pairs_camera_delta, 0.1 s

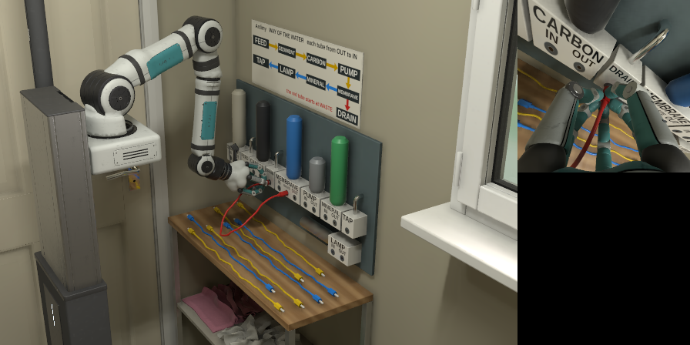R 8 38 2427, 75 26 60, 37 59 -72, 11, tips 0 -14 143, 17 -6 145, 9 11 143, -7 10 145, -11 -4 145. Base. Camera 1956, -1 -93 -38

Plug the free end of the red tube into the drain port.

position x=+7 y=-4 z=+3 rotation rx=+0.1 ry=+0.0 rz=-0.1 grip=+11 thumb thumb_x=+0 thumb_y=+23 thumb_z=-17 index index_x=-37 index_y=+12 index_z=-34 middle middle_x=-21 middle_y=-28 middle_z=-31 ring ring_x=+22 ring_y=-32 ring_z=-36 little little_x=+37 little_y=+13 little_z=-38
